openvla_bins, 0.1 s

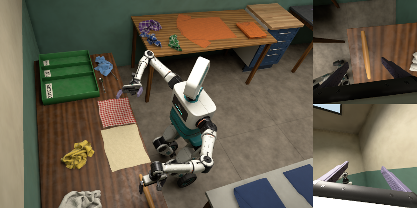R -185 -52 1593, -12 40 -91, -98 9 17, 128. L -30 514 1507, -12 66 74, -91 21 -34, 128. Base. Camera 1606, 12 -66 -74

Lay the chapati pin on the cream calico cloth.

122 144 141 137 148 111 255 128 128 128 128 128 128 255 128 128 128
